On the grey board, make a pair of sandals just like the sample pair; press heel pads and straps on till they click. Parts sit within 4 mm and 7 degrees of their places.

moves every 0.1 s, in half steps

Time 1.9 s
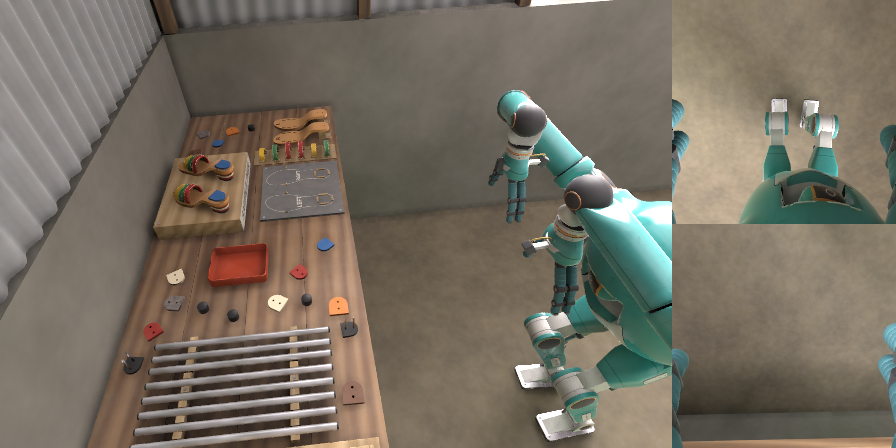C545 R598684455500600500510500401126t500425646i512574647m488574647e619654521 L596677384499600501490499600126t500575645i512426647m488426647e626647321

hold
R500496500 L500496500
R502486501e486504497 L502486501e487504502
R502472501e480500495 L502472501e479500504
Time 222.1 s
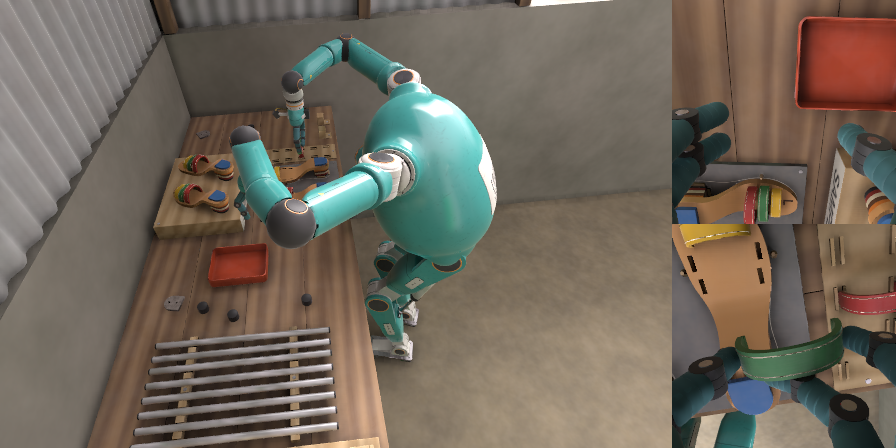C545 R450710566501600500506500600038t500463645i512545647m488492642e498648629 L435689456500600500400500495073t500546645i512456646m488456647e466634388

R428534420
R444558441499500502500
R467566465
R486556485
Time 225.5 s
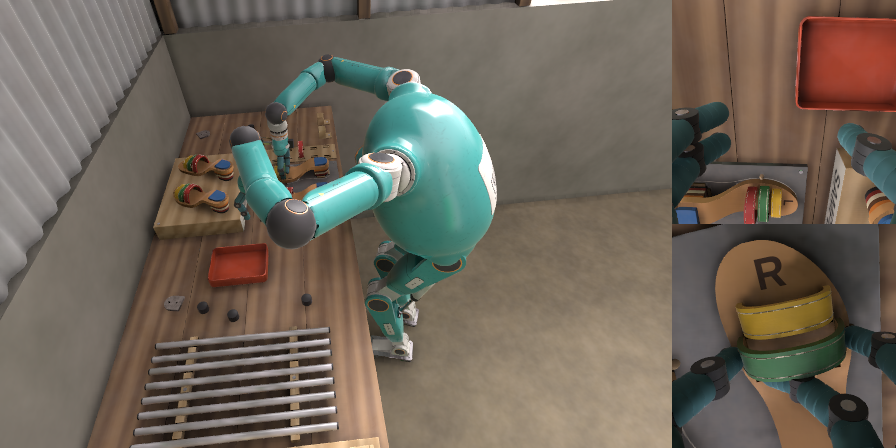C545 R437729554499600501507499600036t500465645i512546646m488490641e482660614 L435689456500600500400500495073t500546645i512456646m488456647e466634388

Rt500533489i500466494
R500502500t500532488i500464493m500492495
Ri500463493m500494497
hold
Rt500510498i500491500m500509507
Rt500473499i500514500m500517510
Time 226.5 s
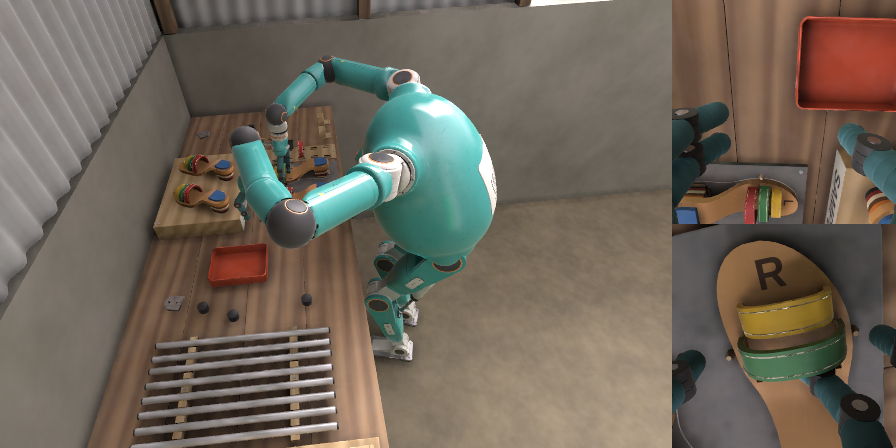C545 R437729554499600501507499600084t500437643i512564646m488511652e482661614 L435689456500600500400500495073t500546645i512456646m488456647e466634388

Rt500507503i500490501m500497497
Rt500507503m500497497
Rm500497496
hold
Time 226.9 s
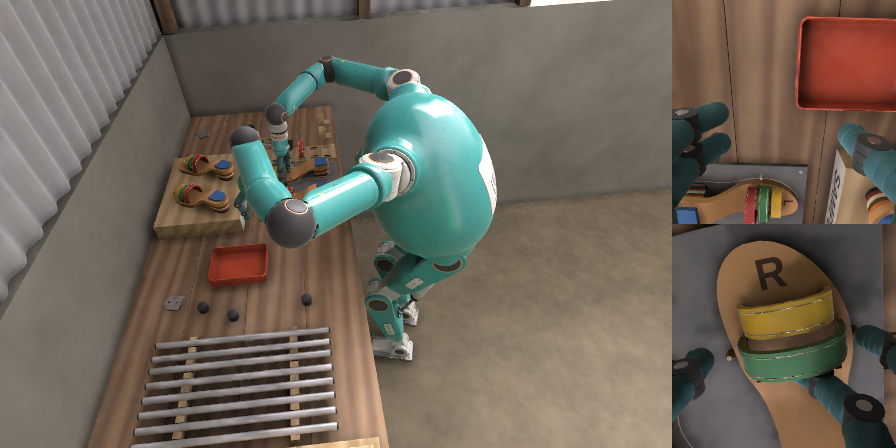C545 R437729554499600501507499600069t500444646i512555647m488505646e482661614 L435689456500600500400500495073t500546645i512456646m488456647e466634388

Rt500501500
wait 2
R500466500
R502432504
R513424533
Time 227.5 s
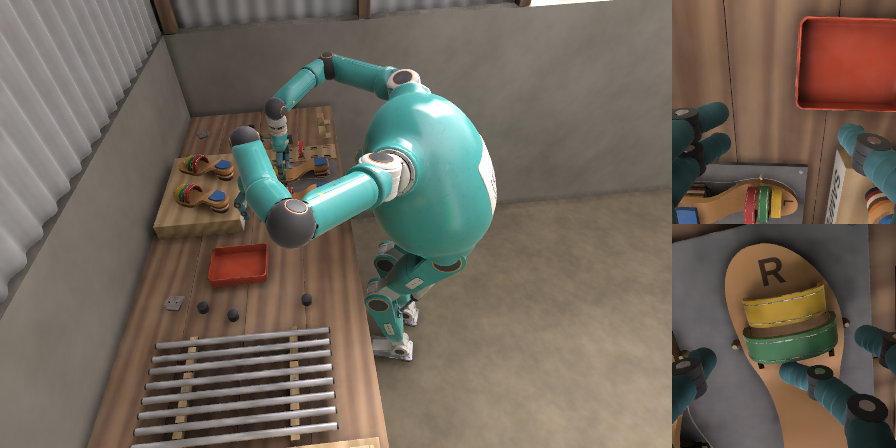C545 R437722555499600501507499600067t500445646i512555647m488504644e482657615 L435689456500600500400500495073t500546645i512456646m488456647e466634388

R525438569e550456549
R535462600
R544488617499498497500
R546504621
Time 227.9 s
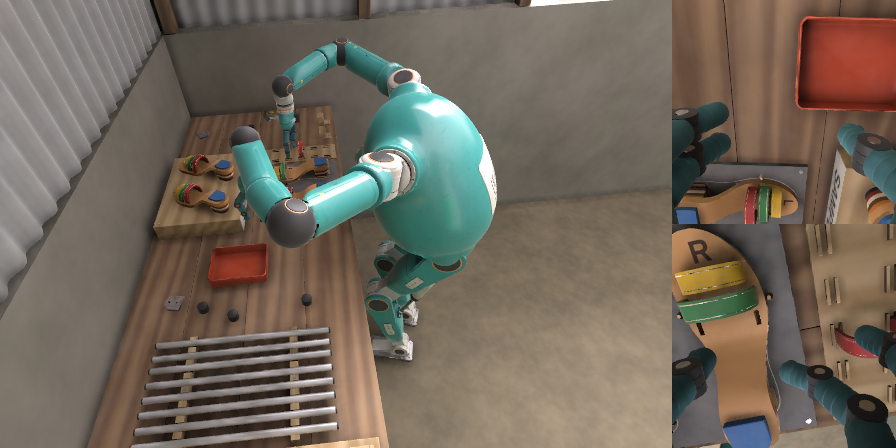C545 R444713575499600501507499600067t500445646i512555647m488504644e497650628 L435689456500600500400500495073t500546645i512456646m488456647e466634388

R542508616499500497500
R531522582
R517534547
R506526522
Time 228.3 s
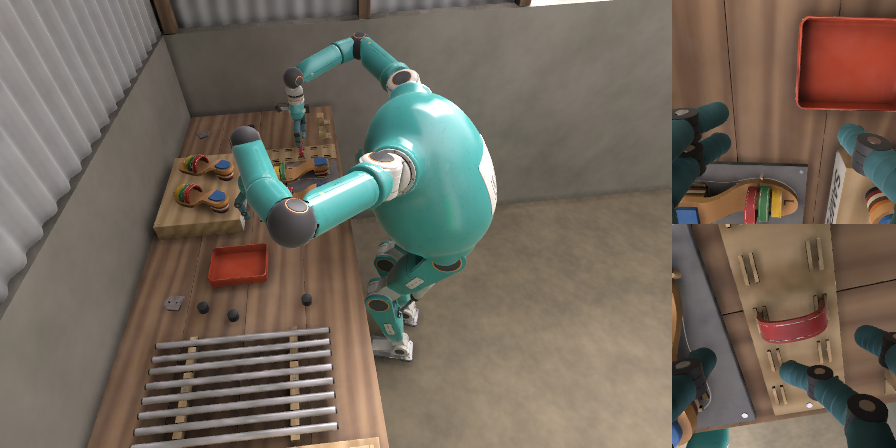C545 R451718593500600500507500600067t500445646i512555647m488504644e512650637 L435689456500600500400500495073t500546645i512456646m488456647e466634388

R501508507500500500500
R500500500
hold
R501504498t500509500i500496500m500501502
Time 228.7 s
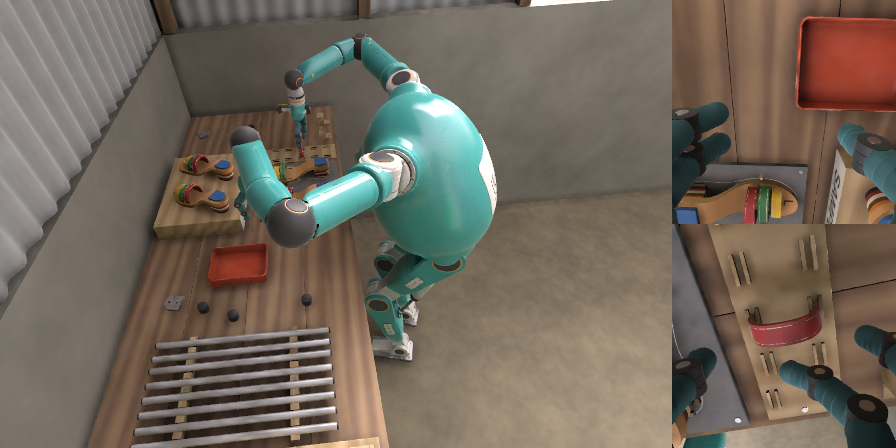C545 R451719594500600500507500600067t500445646i512555647m488504644e513651637 L435689456500600500400500495073t500546645i512456646m488456647e466634388

R498518499t500510500i500495500m500500502
R498536499t500509500i500495500
R498548499t500506500i500495500e494514499
R500550500t500505500i500495500
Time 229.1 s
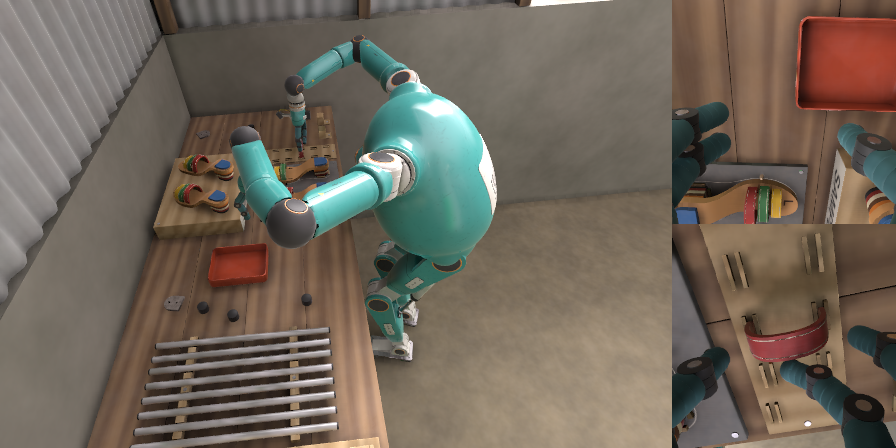C545 R451726594500600500507500600055t500455646i512549647m488504646e512653637 L435689456500600500400500495073t500546645i512456646m488456647e466634388

R499536502t500505500i500495500
R500522500t500505500i500495500
R498510499t500505500i500495500
Rt500505500i500495500
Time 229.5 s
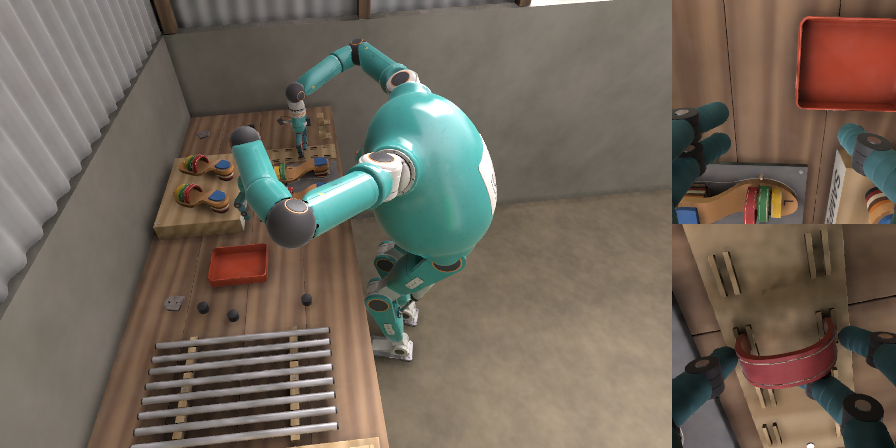C545 R451732594500600500507500600046t500461646i512544646m488504646e511656636 L435689456500600500400500495073t500546645i512456646m488456647e466634388

Rt500505500i500495500
Rt500501500i500499500
Rt500505499i500496500m500497499
Rt500510498i500492499m500493497
Rt500514497i500488499m500491496
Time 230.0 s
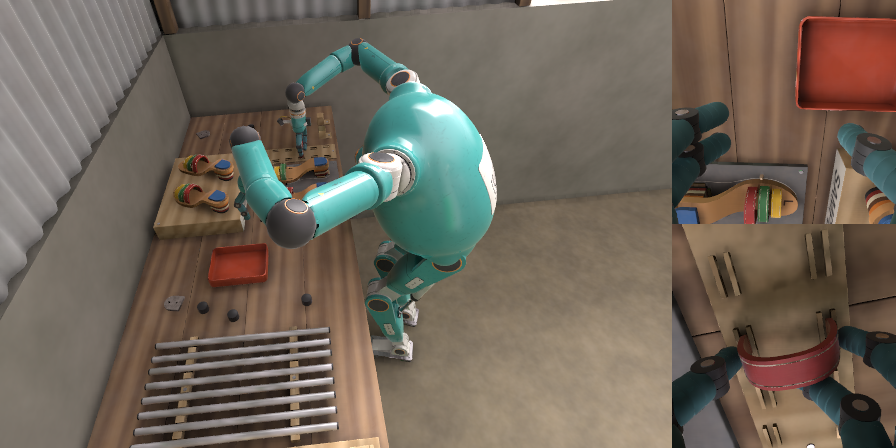C545 R451732594500600500507500600039t500464645i512542646m488500645e511656636 L435689456500600500400500495073t500546645i512456646m488456647e466634388

hold
Rt500513498i500486499m500495498
hold
hold
hold
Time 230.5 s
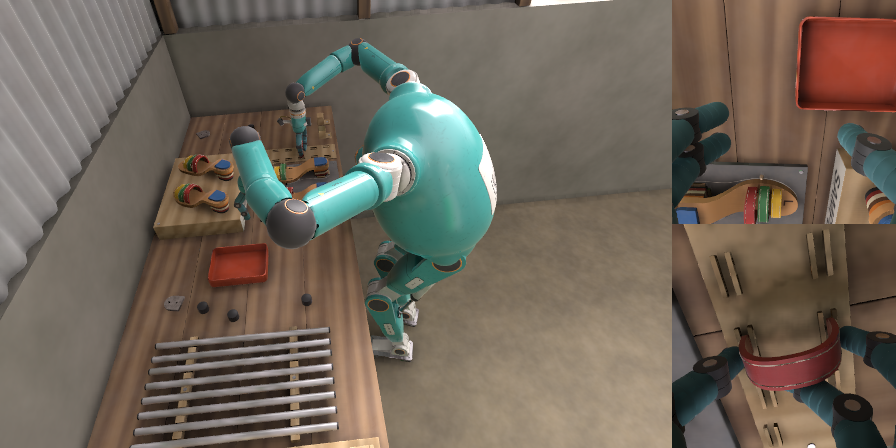C545 R451731594500600500507500600035t500466645i512542647m488494642e511656636 L435689456500600500400500495073t500546645i512456646m488456647e466634388

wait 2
R500500500
R501496498
R501474498
R499444497
R497414485i500483498m500499500
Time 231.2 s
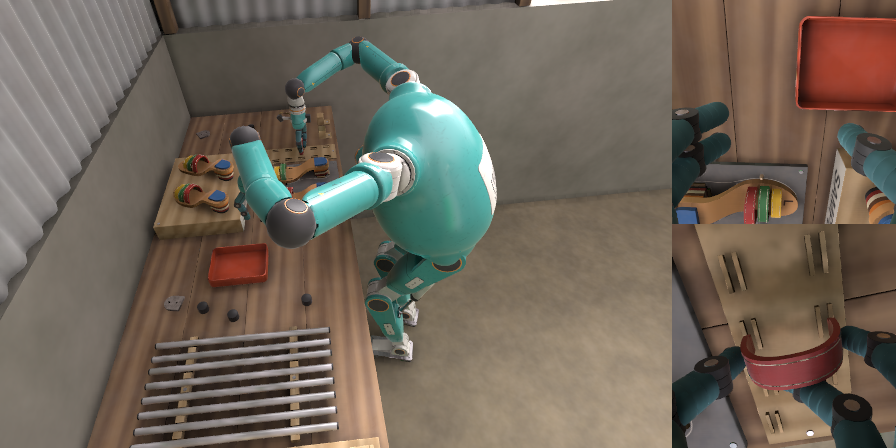C545 R451725593500600500507500600035t500467645i512543647m488494642e511653636 L435689456500600500400500495073t500546645i512456646m488456647e466634388

R495402468
R491428435e462472478
R486462403
R483486384
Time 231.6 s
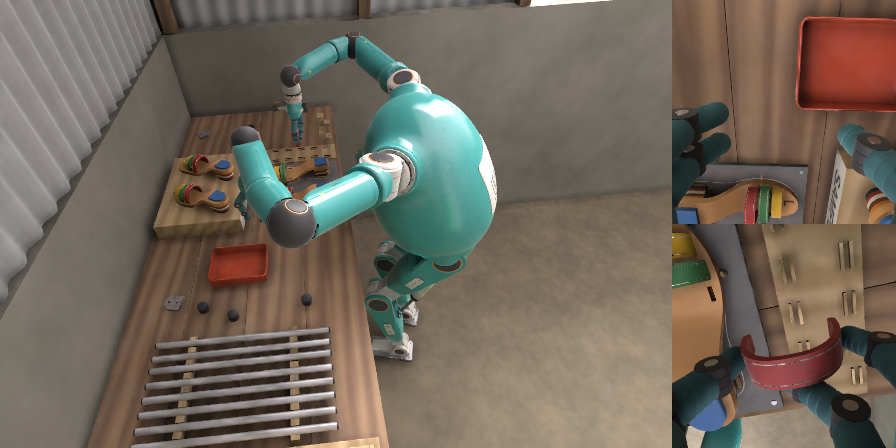C545 R449710580500600500507500600034t500467645i512543647m488493642e504648632 L435689456500600500400500495073t500546645i512456646m488456647e466634388

R482500382
R486530400
R489558427
R494562458e469530473
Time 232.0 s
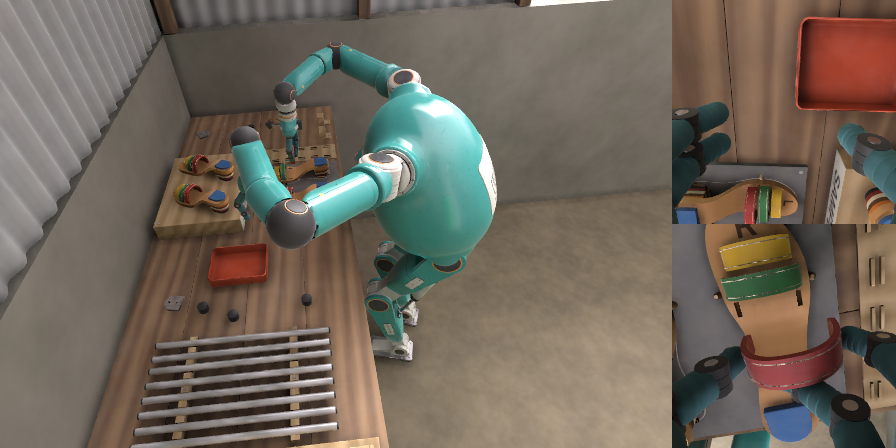C545 R446716558500600501507499600034t500467645i512543647m488493642e488653621 L435689456500600500400500495073t500546645i512456646m488456647e466634388

R497552477497500501500e486522488
R499528490
hold
hold
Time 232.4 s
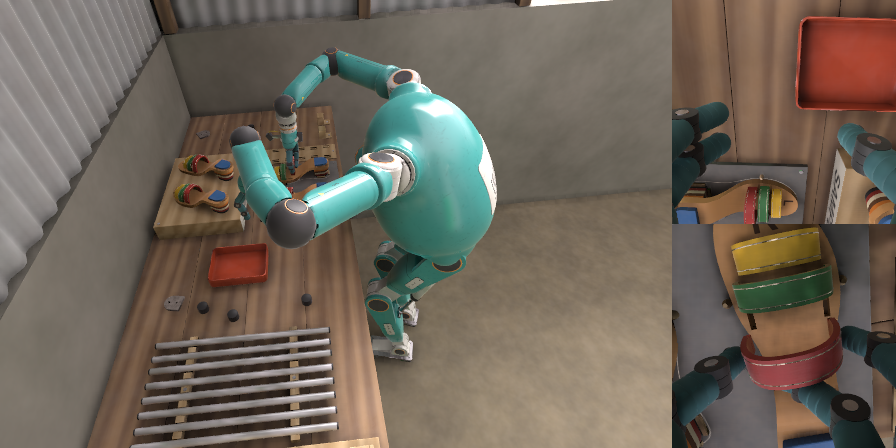C545 R446723555500600500507500600034t500467645i512543647m488493642e486656619 L435689456500600500400500495073t500546645i512456646m488456647e466634388

hold
R488510500502502501500
R479518500503504499500
R484518500
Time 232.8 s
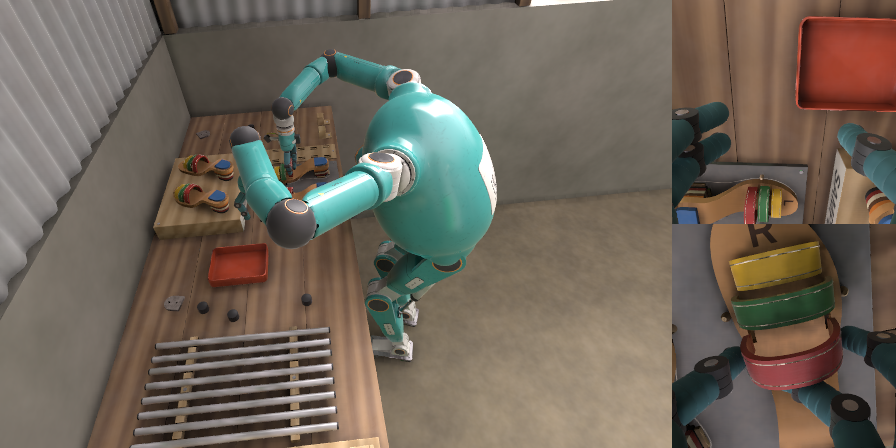C545 R443725555500600501509499600034t500467645i512543647m488493642e485657617 L435689456500600500400500495073t500546645i512456646m488456647e466634388

R493514501502500501500
R498512499
R501512498
R500508500
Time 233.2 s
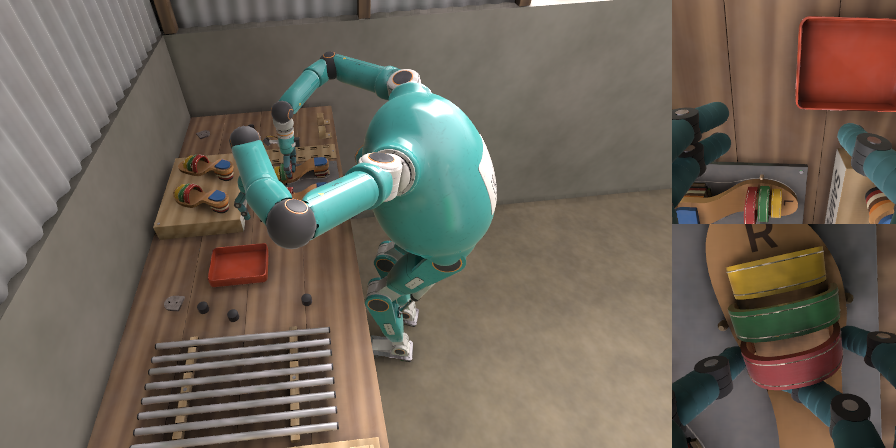C545 R443728555500600502508498600034t500467645i512543647m488493642e484659617 L435689456500600500400500495073t500546645i512456646m488456647e466634388

hold
hold
R500506500
R500514500
R500518500
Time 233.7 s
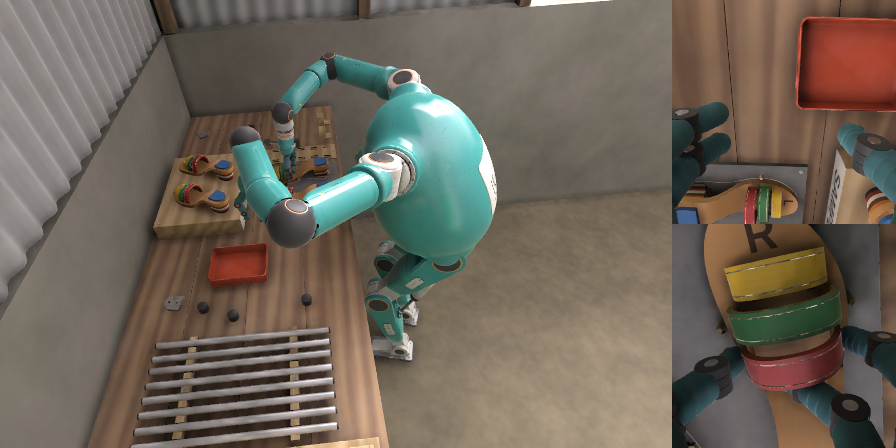C545 R442729555499600502508498600034t500467645i512544647m488493642e484659617 L435689456500600500400500495073t500546645i512456646m488456647e466634388

R500522500
R502522501
R501518503t500511498i500484499
R501508503
